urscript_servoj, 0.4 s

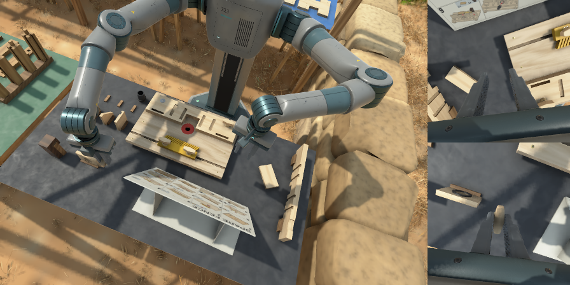R joints 97 17 -116 39 -67 80 8, 820 -255 910, 0 0 -100, -18 98 0, 19. L joints 108 39 -104 98 -77 86 47, 624 217 998, 0 0 -100, -17 -99 0, 40. Torso joints 660. Base. Camera 1047 154 1748, -48 -6 -87, -34 93 13
servoj([1.6971, 0.2901, -2.0262, 0.6784, -1.1679, 1.4026, 0.1452]) # right
rq_move(217) # right
servoj([1.8849, 0.6760, -1.8129, 1.7104, -1.3359, 1.4925, 0.8248]) # left
rq_move(175) # left
set_torso([0.660])
set_base([0.000, 0.000, 0.0000])

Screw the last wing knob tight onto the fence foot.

servoj([1.7230, 0.2861, -2.0183, 0.6671, -1.1624, 1.4401, 0.1397]) # right
rq_move(255) # right
set_base([0.000, 0.000, -0.0003])
